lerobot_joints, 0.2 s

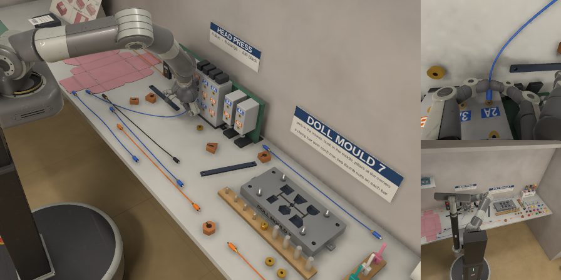R joints 38 69 44 97 -73 33 -67, 674 10 37, 21 20 -96, -15 97 17, 0, tips 0 -14 159, 30 126 155, 0 7 161, -30 126 156. Torso joints 866. Base. Camera -28 -1224 1107, 42 62 -66, 86 -51 6
{"j1.pos": 37.9, "j2.pos": 68.6, "j3.pos": 44.4, "j4.pos": 96.9, "j5.pos": -72.8, "j6.pos": 32.6, "j7.pos": -67.2, "grip.pos": 0, "thumb_x.pos": 0.0, "thumb_y.pos": -13.5, "thumb_z.pos": 158.9, "index_x.pos": 30.3, "index_y.pos": 126.4, "index_z.pos": 155.1, "middle_x.pos": 0.0, "middle_y.pos": 6.6, "middle_z.pos": 161.5, "ring_x.pos": -30.3, "ring_y.pos": 126.1, "ring_z.pos": 155.7, "t1.pos": 865.9, "forward.pos": 0.0, "left.pos": 0.0, "turn_left.pos": 0.0}

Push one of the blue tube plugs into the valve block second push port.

{"j1.pos": 37.8, "j2.pos": 68.5, "j3.pos": 44.7, "j4.pos": 96.4, "j5.pos": -72.6, "j6.pos": 33.0, "j7.pos": -67.7, "grip.pos": 0, "thumb_x.pos": 0.0, "thumb_y.pos": -1.2, "thumb_z.pos": 151.5, "index_x.pos": 30.3, "index_y.pos": 126.4, "index_z.pos": 155.1, "middle_x.pos": 0.0, "middle_y.pos": -12.4, "middle_z.pos": 149.1, "ring_x.pos": -30.3, "ring_y.pos": 126.3, "ring_z.pos": 155.5, "t1.pos": 866.0, "forward.pos": 0.0, "left.pos": 0.0, "turn_left.pos": 0.0}
